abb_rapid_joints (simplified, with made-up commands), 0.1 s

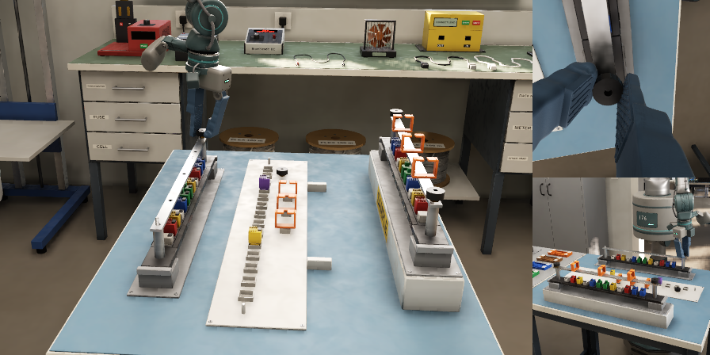R joints -41 56 96 10 32 -46, 435 378 107, -12 2 -99, -97 22 12, 22. Torso joints 411. Base. Camera 875 -800 504, -22 90 -38, 97 24 1
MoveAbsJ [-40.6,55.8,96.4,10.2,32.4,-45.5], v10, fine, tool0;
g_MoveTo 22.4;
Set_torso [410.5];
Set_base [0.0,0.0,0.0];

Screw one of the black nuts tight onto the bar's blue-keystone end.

MoveAbsJ [-40.3,54.9,98.8,15.2,27.7,-21.1], v200, fine, tool0;
g_MoveTo 14.6;
Set_base [0.0,-0.1,0.0];
